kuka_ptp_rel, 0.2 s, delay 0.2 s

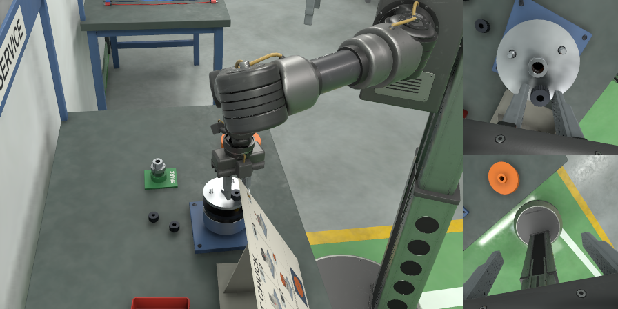R joints 116 14 -71 142 -83 35 -135, 300 -101 410, 0 0 -100, 0 -100 0, 110. L joints 98 58 -125 130 -66 -14 -74, 362 369 142, 0 0 -100, -79 -61 0, 33. Torso joints 886. Base. Camera 130 1256 957, 21 -76 -61, -96 -29 3

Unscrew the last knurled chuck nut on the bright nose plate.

R: PTP_REL {A1 0.05, A2 0.09, A3 0.04, A4 0.00, A5 0.00, A6 0.09, A7 -0.06}
L: PTP_REL {A1 -0.43, A2 0.10, A3 0.96, A4 0.16, A5 -0.76, A6 0.15, A7 -24.17}
